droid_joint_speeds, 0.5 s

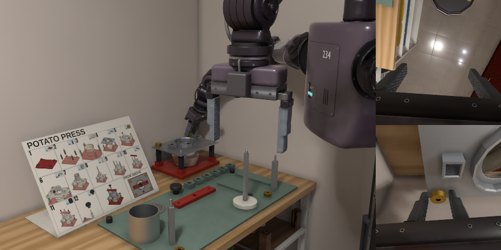R joints 28 89 -61 55 -36 10 109, 362 -800 123, 31 -30 -90, 69 73 0, 36. L joints 167 51 -144 123 -82 42 -165, 377 277 423, 0 0 -100, -78 62 0, 110. Torso joints 864. Base. Camera 531 887 615, -9 -96 -26, -100 10 -1

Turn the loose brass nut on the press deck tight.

[-0.04, -0.05, 0.05, -0.19, 0.00, 0.29, -0.50, 0.82, 0.01, 0.01, -0.01, 0.00, 0.00, 0.00, -0.01, 0.00, 0.000, 0.000, 0.000, 0.000]
